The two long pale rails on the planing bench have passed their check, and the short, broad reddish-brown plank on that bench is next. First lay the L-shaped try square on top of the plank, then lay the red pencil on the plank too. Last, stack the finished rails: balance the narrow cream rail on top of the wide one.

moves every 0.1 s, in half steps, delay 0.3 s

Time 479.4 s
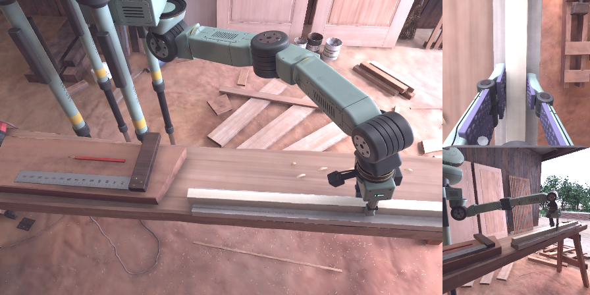C552 R584649324530595498494500400024e530605407

hold
hold
R500500500
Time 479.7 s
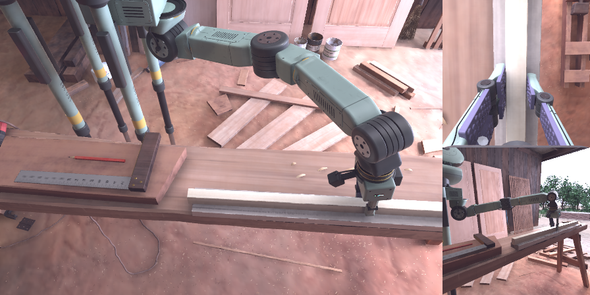C552 R584649324530595498494500400024e530605407

hold
hold
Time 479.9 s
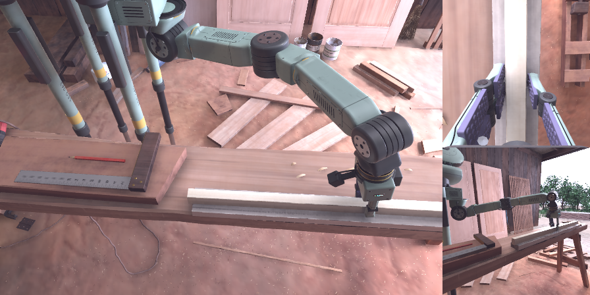C552 R584649324530595498493500400033e530605407

R498494500
R494484499
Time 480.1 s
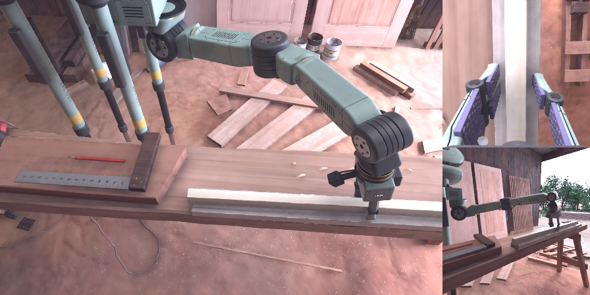C552 R584649324530595498493500400042e530605407

R488464502500500500510
R480442504
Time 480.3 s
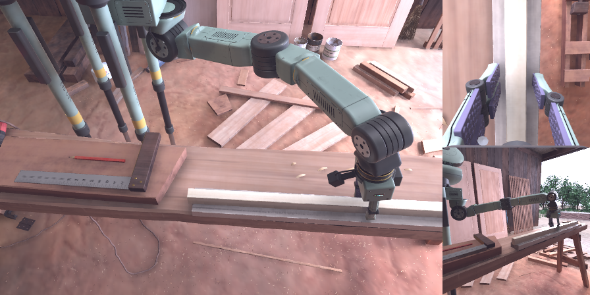C552 R584649324530595498493500400042e530605407

R473430517500500500517
R462424537
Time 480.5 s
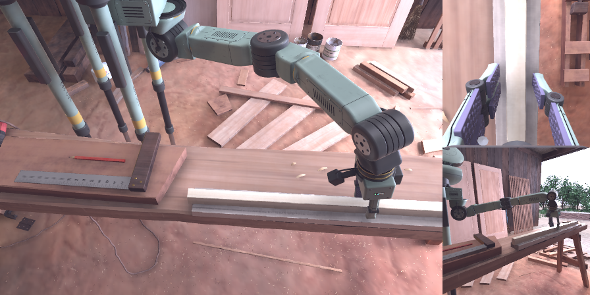C552 R583646324530595498493500400042e530604407

R459432554500498500511
R460442558
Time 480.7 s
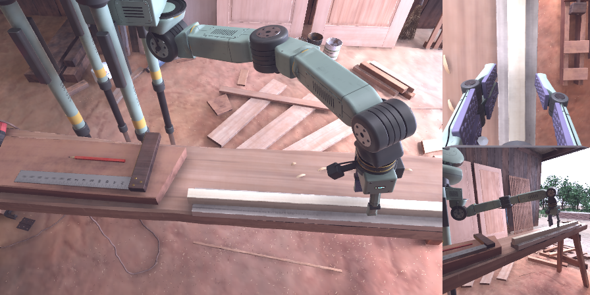C552 R580640324530595498493500400053e529601407

R464458549500500502507
R478474534
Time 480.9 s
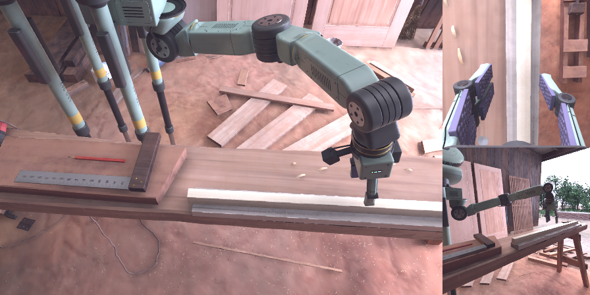C552 R576632329530595498493500400061e531597412

R487488519
R495496509
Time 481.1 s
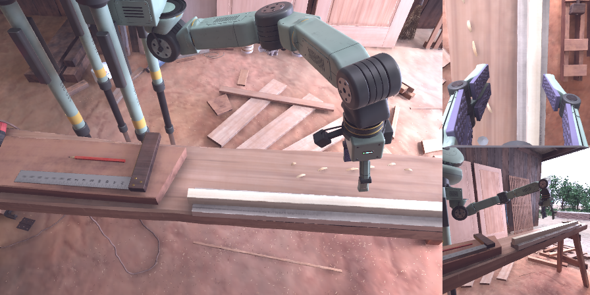C552 R572626335531595498493500400069e533593420

hold
hold
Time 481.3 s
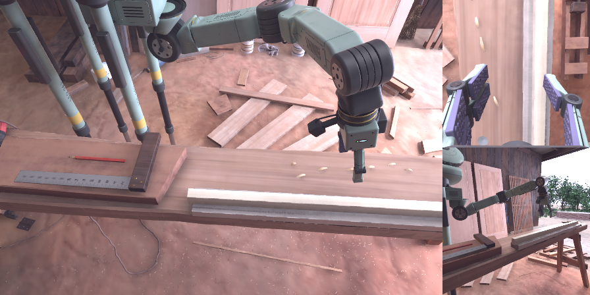C552 R570624338530595497493500400070e534591424

hold
hold
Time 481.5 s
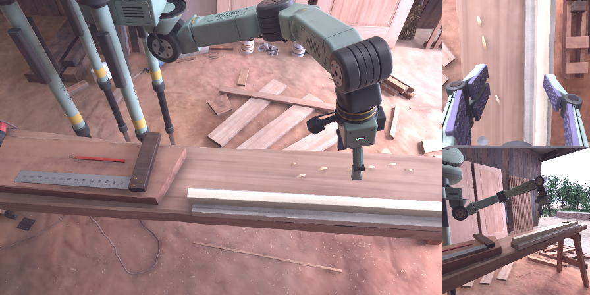C552 R570624338530595498493500400070e535590425

hold
hold
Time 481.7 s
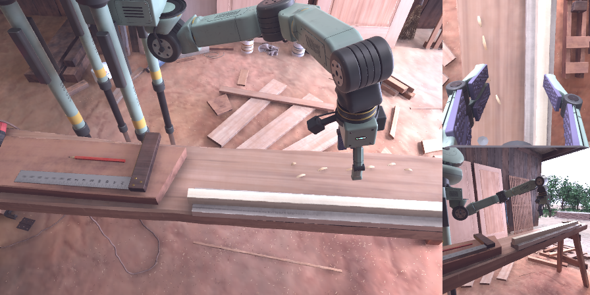C552 R570624338530595498493500400070e535590425

hold
hold
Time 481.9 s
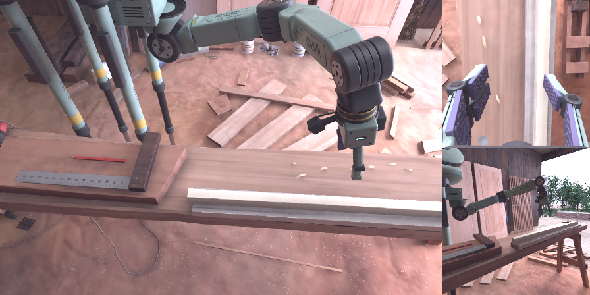C552 R570624338530595498493500400070e535590425

hold
hold
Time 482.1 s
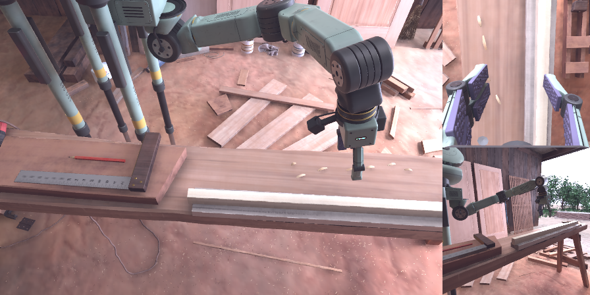C552 R570624338530595498493500400070e535591425

hold
hold
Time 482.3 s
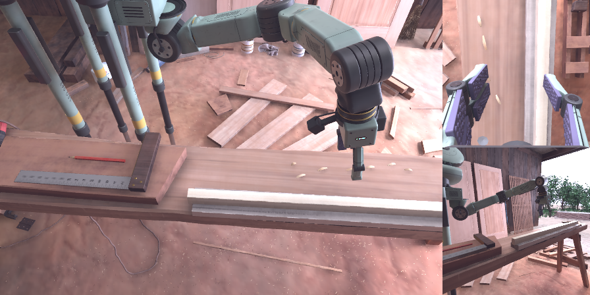C552 R570624338530595498493500400070e535591425

done
